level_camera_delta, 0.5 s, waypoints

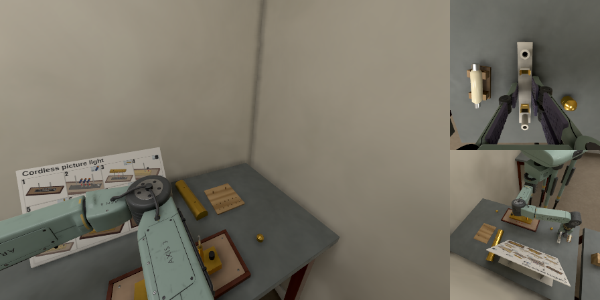R -485 500 91, 0 100 0, 90 0 44, 23. Base. Camera 519, 0 41 91, 100 0 0

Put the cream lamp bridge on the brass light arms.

R516474513500488500490 B500500500
